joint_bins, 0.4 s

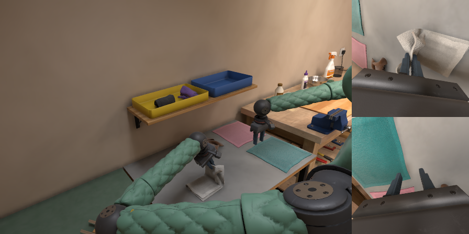R joints 95 65 -105 123 85 -80 58, 629 -322 133, 0 0 -100, 0 100 0, 46. L joints 69 43 -79 119 80 -69 75, 652 19 111, 2 -44 -90, -4 90 -44, 7. Torso joints 655. Camera -49 678 856, 75 -50 -43, -57 -82 -6

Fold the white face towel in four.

128 128 128 128 128 128 128 106 109 150 139 131 140 160 100 14 128
